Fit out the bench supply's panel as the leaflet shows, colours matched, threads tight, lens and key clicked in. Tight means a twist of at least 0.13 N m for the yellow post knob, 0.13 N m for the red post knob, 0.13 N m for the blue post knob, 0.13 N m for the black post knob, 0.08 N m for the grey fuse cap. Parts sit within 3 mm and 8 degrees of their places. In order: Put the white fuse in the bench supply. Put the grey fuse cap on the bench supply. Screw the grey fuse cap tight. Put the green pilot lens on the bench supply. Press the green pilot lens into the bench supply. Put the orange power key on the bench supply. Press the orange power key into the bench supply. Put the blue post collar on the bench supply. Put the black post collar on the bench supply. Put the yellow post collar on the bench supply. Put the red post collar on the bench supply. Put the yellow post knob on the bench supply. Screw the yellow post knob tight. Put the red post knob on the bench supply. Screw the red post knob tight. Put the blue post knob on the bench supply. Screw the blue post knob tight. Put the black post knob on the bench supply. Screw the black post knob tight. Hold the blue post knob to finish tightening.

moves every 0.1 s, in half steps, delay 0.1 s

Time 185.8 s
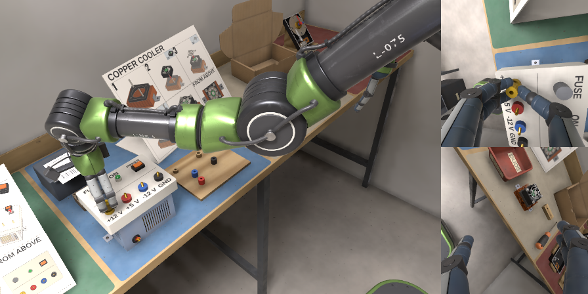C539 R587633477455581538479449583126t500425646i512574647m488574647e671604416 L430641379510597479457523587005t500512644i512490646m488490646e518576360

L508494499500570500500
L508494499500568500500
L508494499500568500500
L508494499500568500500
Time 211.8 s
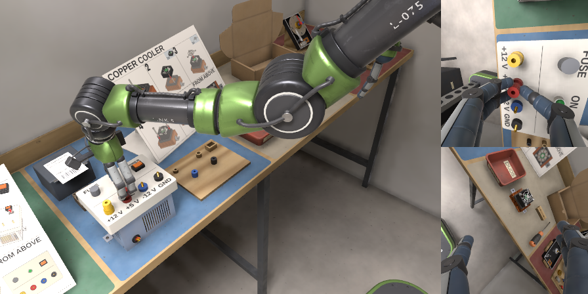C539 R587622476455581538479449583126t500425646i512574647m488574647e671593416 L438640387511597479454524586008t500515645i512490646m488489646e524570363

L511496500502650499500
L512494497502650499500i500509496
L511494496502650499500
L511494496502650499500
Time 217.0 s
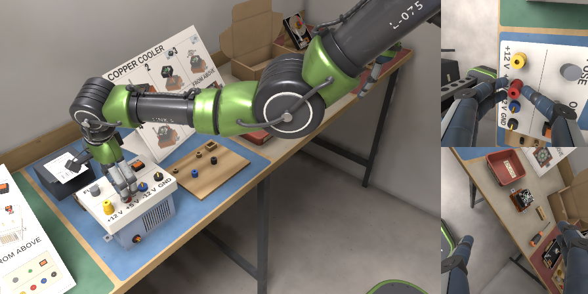C539 R587622476455581538479449583126t500425646i512574647m488574647e671593416 L438640386518597485425524562020t500519646i512482647m488482646e525571363

L503498501501476502500
hold
hold
hold
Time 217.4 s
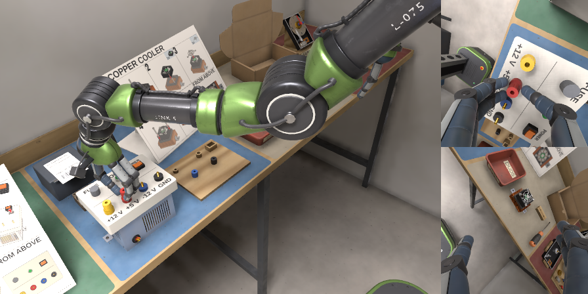C539 R587622476455581538479449583126t500425646i512574647m488574647e671593416 L438640386520597491412522541020t500519646i512482647m488482646e526571364

L502498499500502500500t500495500i500505500m500504500
L502498499500504500500t500494500i500506500m500505500
L504498499500508500500t500494500
L504496500500512500500t500494500i500506500m500505500
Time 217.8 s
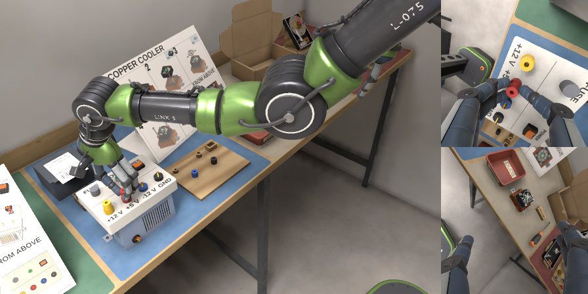C539 R587622476455581538479449583126t500425646i512574647m488574647e671593416 L437640387520597490412523542012t500515646i512486647m488485647e525571364

L504496500500524500500t500499500i500506500m500505500
L504498500500540500500t500498499i500502499m500501500
L507498501500574500500t500493496i500504497m500503498
L508498503500608500500t500487495i500507496m500506497
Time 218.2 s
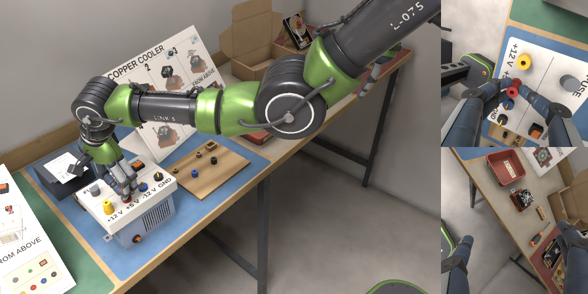C539 R587622476455581538479449583126t500425646i512574647m488574647e671593416 L438640387518597486422523558009t500514646i512488647m488488647e525571364

L510498503500634500500t500484493i500509496m500509496
L510496503500646500500t500485494m500508497
L512496502502650499500
L513496499502652499500
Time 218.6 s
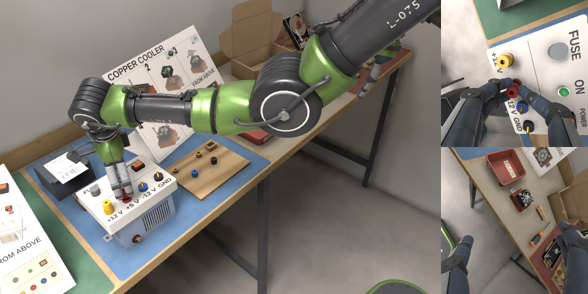C539 R587622477456581538479449583126t500425646i512574647m488574647e671593416 L438640387506597477472524593007t500513645i512489646m488489646e524570363

L512496497502652499500
L511496496502652499500
L510496494501650497500
L510496492499650498500
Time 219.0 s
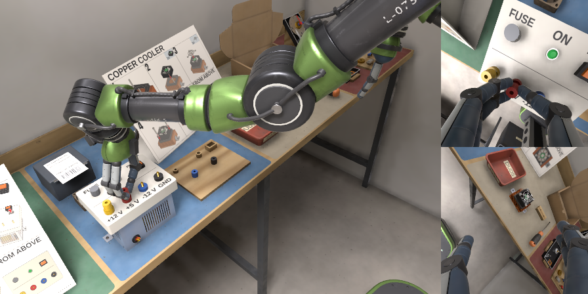C539 R587622477455581538479449583126t500425646i512574647m488574647e671593416 L439640387486597482557523579007t500513645i512489646m488489646e520566364

L508496493499650498500
L507496491499652498500
L504494490499652498500
L503494490497652499500
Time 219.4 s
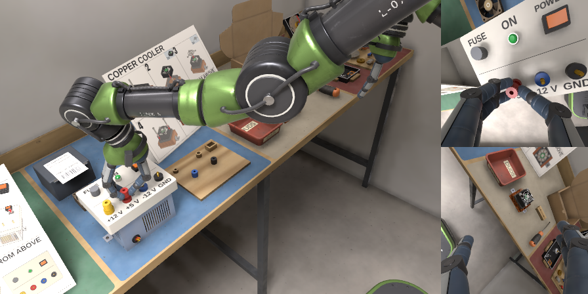C539 R587622476455581538479449583126t500425646i512574647m488574647e671593416 L439640387477597495594523523007t500512645i512489646m488489646e518564365

L501494491497650499500
L501494491497650499500
L499494492498650501500
L497494493498652501500
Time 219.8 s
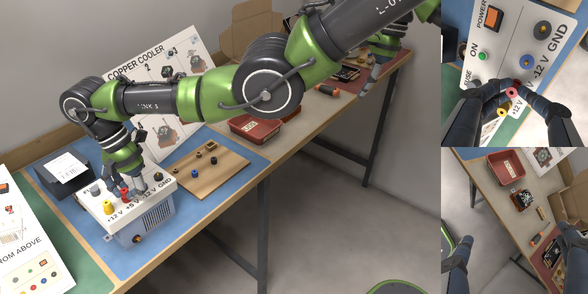C539 R587622476455581538479449583126t500425646i512574647m488574647e671593416 L439640386483597515576523440007t500512645i512489646m488489646e518563366

L495494493496652501500
L494494496496652501500
L495494498497652503500
L496494500499644503500
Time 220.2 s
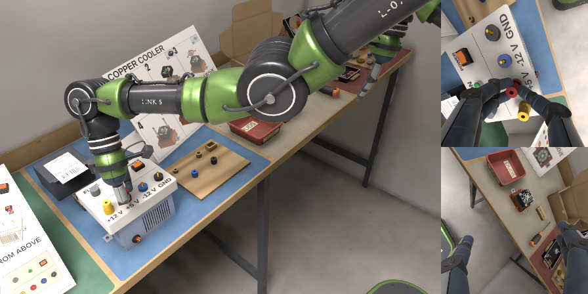C539 R587622476455581538479449583126t500425646i512574647m488574647e671593416 L439640385497597523518523404007t500512645i512489646m488488646e519565367

L497494499499606503500
L499494498499562503500
L502494499499526503500
hold
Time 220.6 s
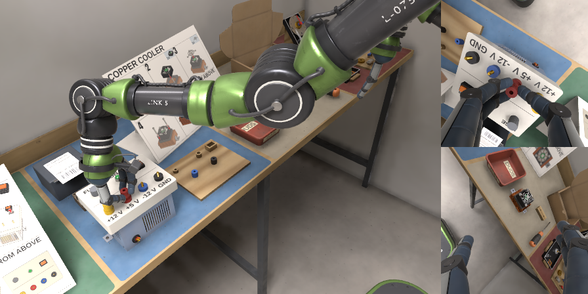C539 R587622476455581538479449583126t500425646i512574647m488574647e671593416 L438640385509597521464523409006t500512645i512489646m488488646e522568366

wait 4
L503492501
hold
hold
L504492500500494500500t500494497i500505498m500504498
L504492500500482500500t500499500i500501500m500500501
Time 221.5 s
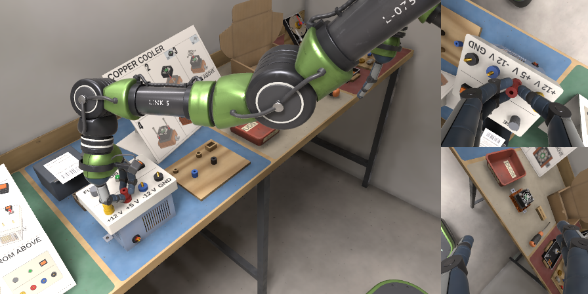C539 R587622476455581538479449583126t500425646i512574647m488574647e671593416 L438640385509597521463522410007t500512645i512489646m488488646e523568366

L506492500500446500500t500501500i500498500m500498500
L509494501500408500500t500502500i500497500m500497500
L511496500500380500500t500503499i500496499m500496499
L511500500500366500500t500504499i500495500m500495500
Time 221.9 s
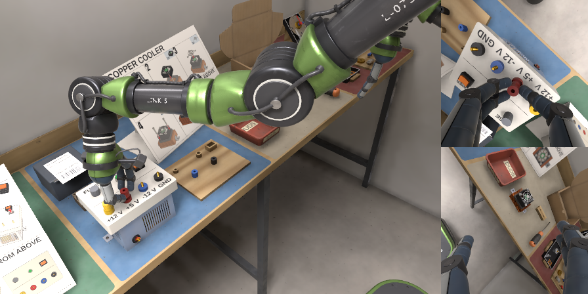C539 R587622476455581538479449583126t500425646i512574647m488574647e671593416 L438639386502597523492523403012t500516646i512487647m488486646e522567367

L511500500500360500500t500504499
L509498501500358500500t500504500
L509498501499358498500t500501500i500498500
L509496501499358498500
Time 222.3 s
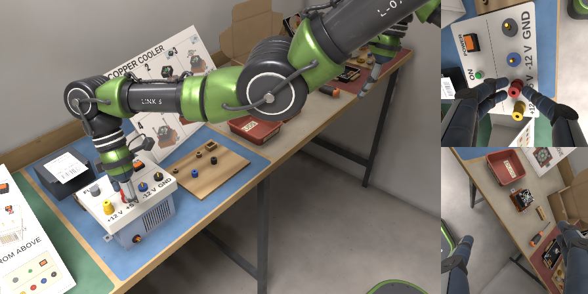C539 R587622477455581538479449583126t500425646i512574647m488574647e671593416 L439640386483597517567524430021t500520645i512482647m488482646e519564367

L507496501499358498500
L508496503499358498500
L506496504501358497500
L506498504502358499500
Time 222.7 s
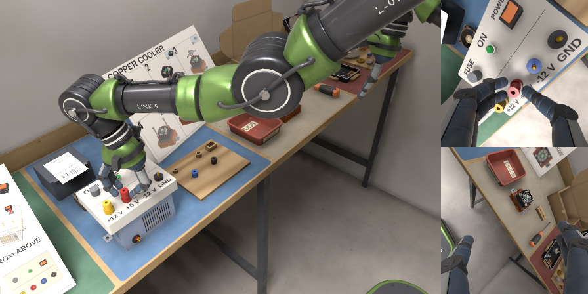C539 R587622476455581538479449583126t500425646i512574647m488574647e671593416 L439639387477597503596523486021t500520645i512481646m488482646e517563366

L503498503502358499500
L503498503502358499500
L501496504502358499500
L500496504502358499500
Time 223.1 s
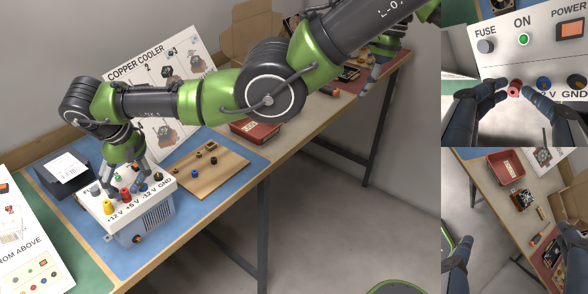C539 R587622476455581538479449583126t500425646i512574647m488574647e671593416 L439639387483597485573523564021t500520645i512481646m488482646e519565365

L499496503500356500500
L499498503500356500500
L498496501501358502500
L498498501503358501500
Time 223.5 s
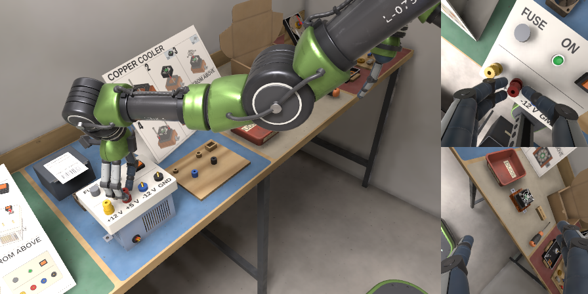C539 R587622476455581538479449583126t500425646i512574647m488574647e671593416 L438639387497597477517524596021t500520645i512481646m488482646e521567364

L499498498501358502500
L497496499501358502500
L499498498501358502500
L497498499501366504500
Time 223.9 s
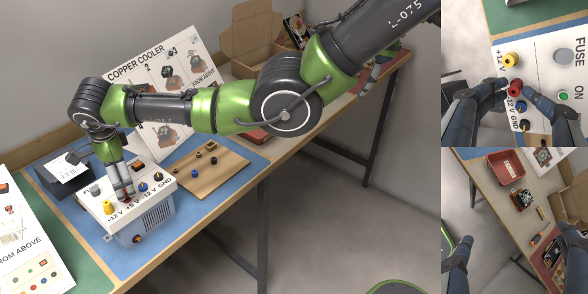C539 R587622476455581538479449583126t500425646i512574647m488574647e671593416 L438639386514597481445524580021t500520645i512481646m488482646e524570363

L498498501501400504500
L500496500
hold
hold
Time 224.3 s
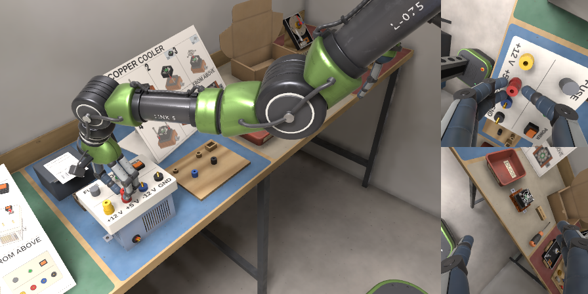C539 R587622476455581538479449583126t500425646i512574647m488574647e671593416 L438639387520597490412522543021t500520645i512481646m488482646e525571364

hold
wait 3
L504500499
hold
hold
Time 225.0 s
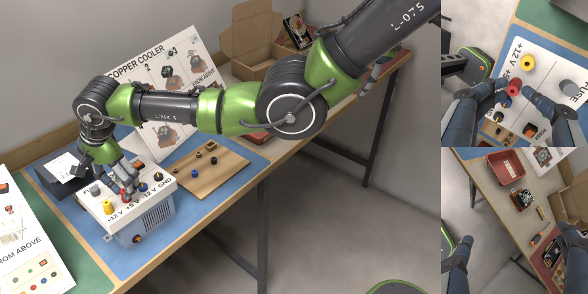C539 R587622476455581538479449583126t500425646i512574647m488574647e671593416 L438640387520597490412522542021t500520645i512481646m488482646e526571364

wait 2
L503498501500502500500t500496500i500505500m500505500
L503498501500504500500
L503498501500506500500t500496500
L504498499500512500500t500496500i500505500m500505500
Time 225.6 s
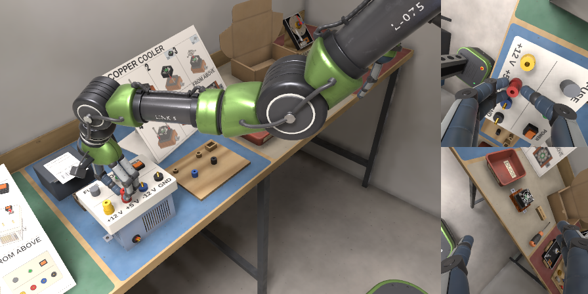C539 R587622476455581538479449583126t500425646i512574647m488574647e671593416 L438640387520597490412522543014t500517645i512485646m488486647e526571364

L504498499500524500500t500496500i500505500m500505500
L504498500500540500500t500501500i500502500m500505500
L505498502500574500500t500498499i500502499m500501499
L508498503500608500500t500493497i500506497m500504498
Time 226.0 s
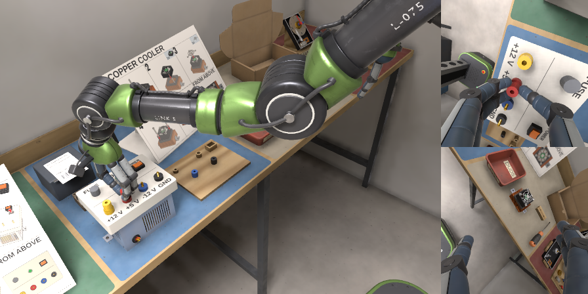C539 R587622476455581538479449583126t500425646i512574647m488574647e671593416 L438640387519597487419523554011t500516646i512487647m488489647e525571364

L508498503500634500500t500490496i500507497m500504497
L508496503502646499500t500490496m500505498
L509496501502650499500t500489496i500507497m500505498
L509496501502650499500t500489496i500509497m500506498
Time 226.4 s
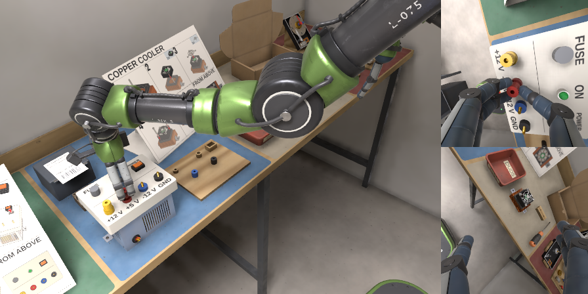C539 R587622477455581538479449583126t500425646i512574647m488574647e671593416 L438640387507597477472524593008t500514645i512488646m488490646e523569363

L510496498502650499500t500488495i500509496
L510496498502650499500
L509496496502650499500
L509496494499652498500
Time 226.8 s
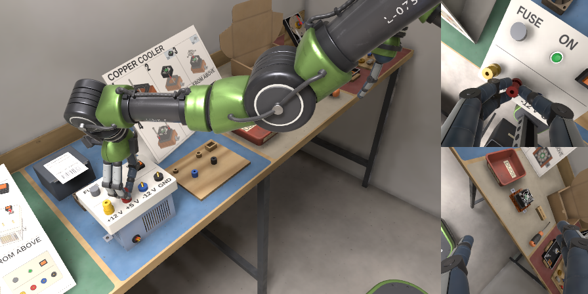C539 R587622476455581538479449583126t500425646i512574647m488574647e671593416 L439640387488597480548523584007t500514644i512488646m488490646e520566364

L506494493499652498500
L506494493499652498500
L504494494499650498500
L503494492499650498500
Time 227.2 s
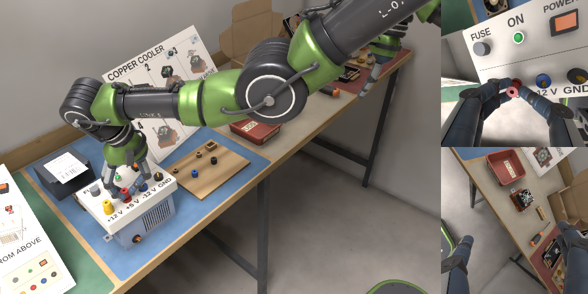C539 R587622476455581538479449583126t500425646i512574647m488574647e671593416 L439640386477597495595523523007t500513644i512488646m488490646e518563365

L501494493497650499500
L501494493498650501500
L500494494498652501500
L500494494498652501500
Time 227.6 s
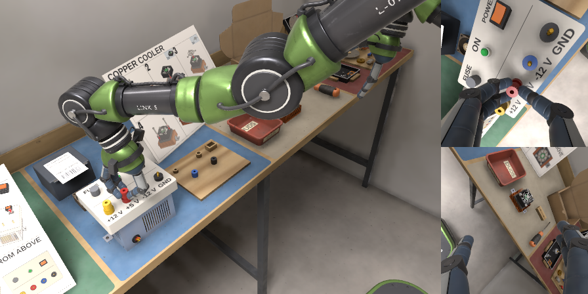C539 R587622476455581538479449583126t500425646i512574647m488574647e671593416 L439640386481597513582523448007t500513644i512488646m488490646e518563366

L499494496496652501500
L497494497496652501500
L497494499497652503500
L497494499497644503500
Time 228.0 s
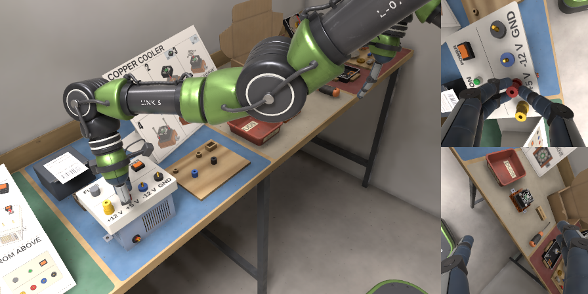C539 R587622476455581538479449583126t500425646i512574647m488574647e671593416 L439640385494597523528524407007t500513644i512488646m488490646e519565367

L499494498497606503500
L502494499497562503500
hold
hold
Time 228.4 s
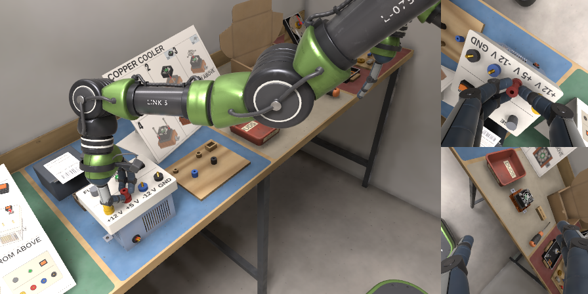C539 R587622477456581538479449583126t500425646i512574647m488574647e671593416 L438640385509597521465523409007t500513644i512488646m488490646e522568367

hold
hold
L504496499500500500500t500489496m500508497
hold
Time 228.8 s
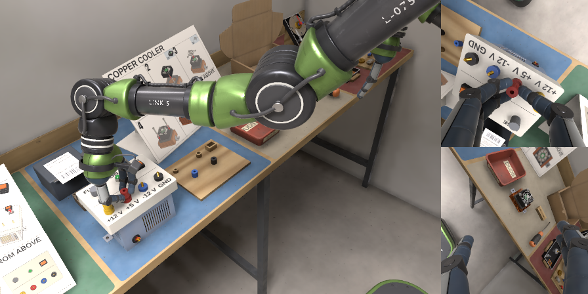C539 R587622476455581538479449583126t500425646i512574647m488574647e671593416 L438640385509597521463522410007t500513644i512488646m488490646e523568367

hold
hold
L506496498501494502500
L506496498501482502500t500492497i500506498m500505498
L508496499501446502500t500499499i500500499m500498499
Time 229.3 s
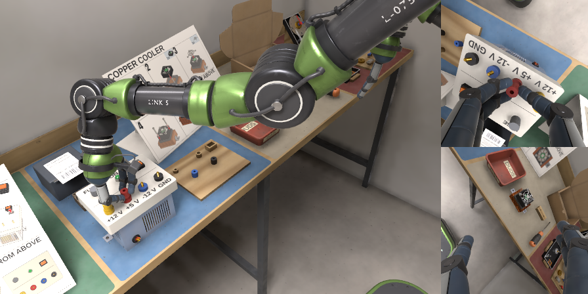C539 R587622476455581538479449583126t500425646i512574647m488574647e671593416 L438640385509597521464523409007t500513644i512488646m488490646e522568366

L510496498500408500500t500505501i500494501m500493501
L510496498500378500500t500506501i500493501m500492501
L511496500500364500500t500506501i500493501m500492501
L508496499498358501500i500497500m500496500
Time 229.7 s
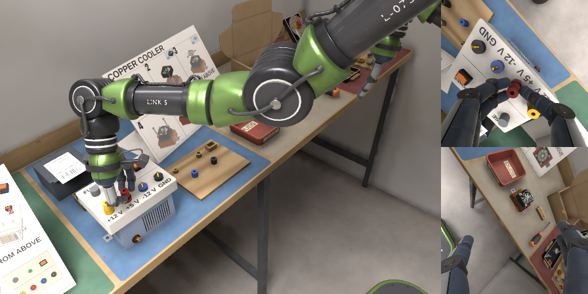C539 R587622476455581538479449583126t500425646i512574647m488574647e671593416 L439640385498597523509523403017t500518645i512483647m488484647e521566367

L507496501499358498500t500501500m500499500
L507496501499358498500
L507498501499358498500
L508496503499358498500
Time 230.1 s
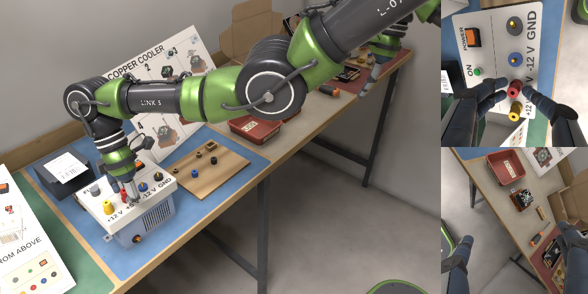C539 R587622476455581538479449583126t500425646i512574647m488574647e671593416 L439640386484597517567523430022t500520645i512481646m488481647e518564367

L508496503499358498500
L506496504501358497500
L505496502502358499500
L503498503502358499500
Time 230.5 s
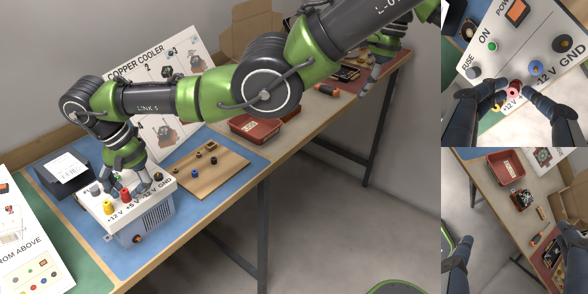C539 R587622476455581538479449583126t500425646i512574647m488574647e671593416 L439640386477597499597523505022t500520645i512481646m488481647e517563366

L503498503500358500500
L501498504502358499500
L500496504502358499500
L500496504502358499500
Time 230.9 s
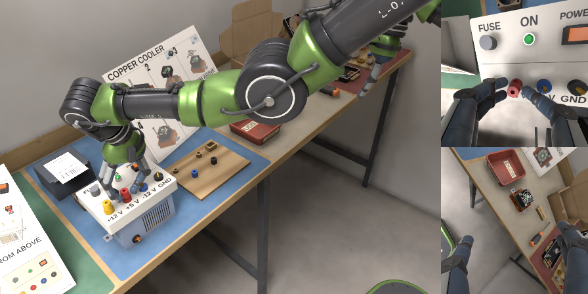C539 R587622476455581538479449583126t500425646i512574647m488574647e671593416 L439640387484597483566523571022t500520645i512481646m488481647e519565364

L499496503502358499500
L498496501501358502500
L497498499501358502500
L497498499501358502500
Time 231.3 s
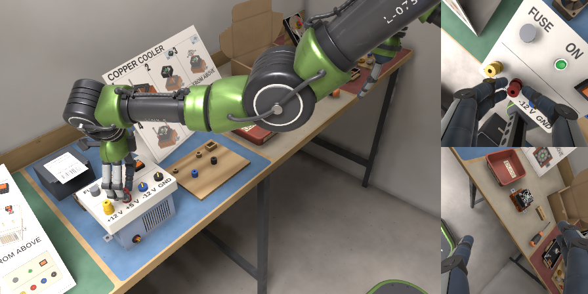C539 R587622476455581538479449583126t500425646i512574647m488574647e671593416 L438640387499597477508523597022t500520645i512481646m488481647e521568363

L497496499501358502500
L499498498501358502500
L499498498501364502500
L498498501501400502500
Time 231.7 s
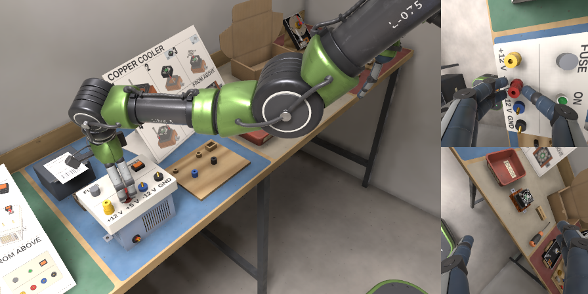C539 R587622476455581538479449583126t500425646i512574647m488574647e671593416 L438640386517597484431524569022t500520645i512481646m488481647e525571363

L500496500501442502500
hold
hold
hold
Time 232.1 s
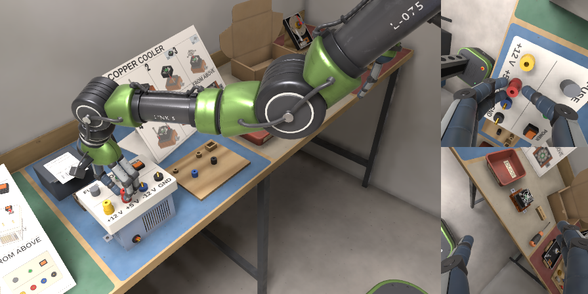C539 R587622476455581538479449583126t500425646i512574647m488574647e671593416 L438640386521597491412523542022t500520645i512481646m488481647e525571364

hold
L503498501500502500500t500496500i500504500m500505500
L503498501500504500500t500495500i500505500
L503498501500508500500t500495500m500506500
L504498500501512502500t500495500i500505500m500506500
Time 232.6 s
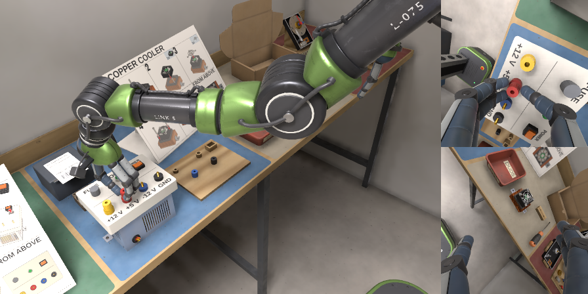C539 R587622476455581538479449583126t500425646i512574647m488574647e671593416 L438640387521597490412523542015t500516645i512485647m488485647e525571364

L504498500501524502500t500495500i500505500m500506500
L504498500500540500500t500499500i500501500m500501500
L507498501500574500500t500495497i500503498m500504497
L507498501500608500500t500490495i500507496m500507496
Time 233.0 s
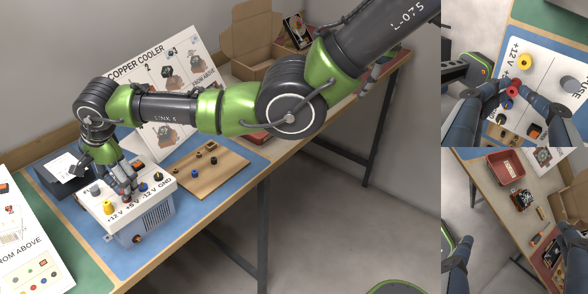C539 R587622476455581538479449583126t500425646i512574647m488574647e671593416 L438640387519597487419523554010t500515646i512487647m488488647e525571364

L510498503500634500500t500487494i500509496m500509496
L510496503500646500500m500507497
L512496502502650499500i500507498
L511496500502650499500
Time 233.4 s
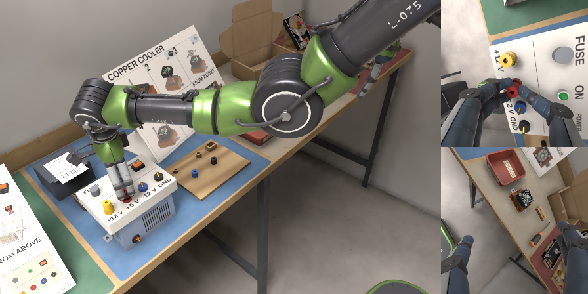C539 R587622477455581538479449583126t500425646i512574647m488574647e671593416 L438640387506597477472524593007t500513645i512489645m488490646e523569363

L510496498502650499500
L509496496502650499500
L509496496501650497500
L509496494499652498500
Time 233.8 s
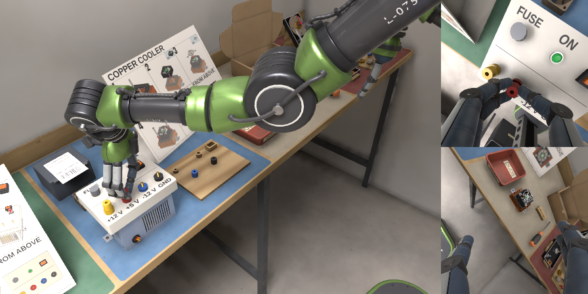C539 R587622476455581538479449583126t500425646i512574647m488574647e671593416 L439640387488597480548523585007t500513644i512489646m488490646e520566364

L509496494499652498500
L506496493499652498500
L505494491499650498500
L503494492499650498500
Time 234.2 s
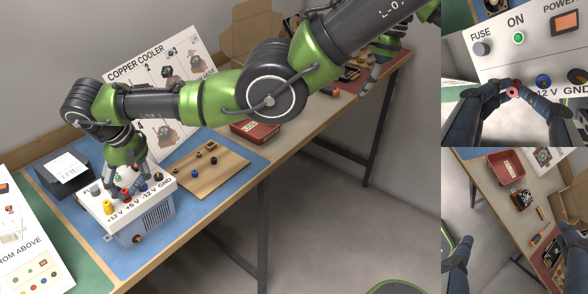C539 R587622476455581538479449583126t500425646i512574647m488574647e671593416 L439640386477597495595523523006t500513644i512489646m488490646e518563365

L501494493497650499500
L501496493497650499500
L500496494498650501500
L500494494498652501500
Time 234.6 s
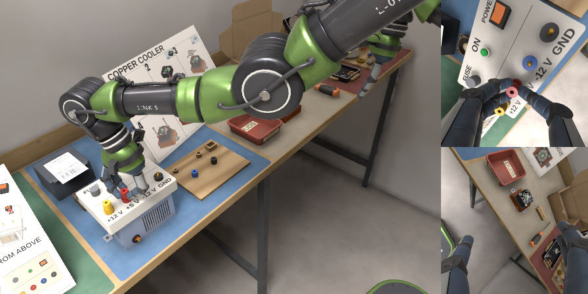C539 R587622476455581538479449583126t500425646i512574647m488574647e671593416 L439640386481597513582523448007t500513644i512489646m488490646e517563367

L498494494498652501500
L497494497496652501500
L497494499497652503500
L497494499497644503500
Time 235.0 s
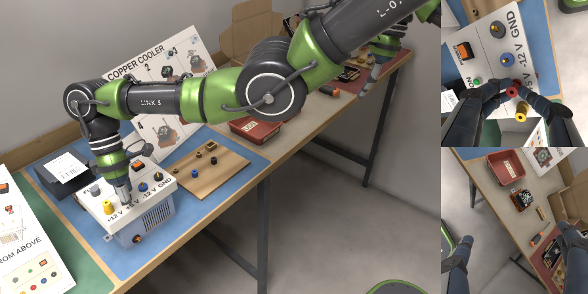C539 R587622476455581538479449583126t500425646i512574647m488574647e671593416 L438640385497597523518523405006t500513644i512489646m488490646e520566367

L499494498499606503500
L502494499499562503500
L502494499499526503500
hold
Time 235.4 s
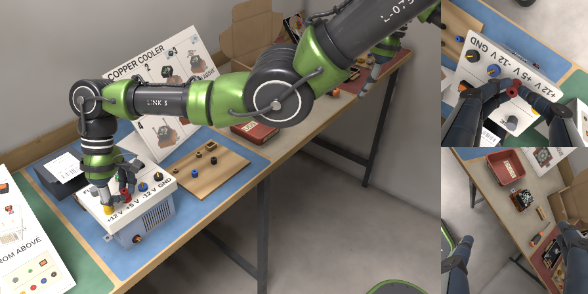C539 R587622477455581538479449583126t500425646i512574647m488574647e671593416 L438640385509597521465523409006t500513644i512489646m488489646e522568366

hold
hold
L504496499501494502500t500492497i500506497m500506498
L506496500501482502500t500497499i500502499m500502499
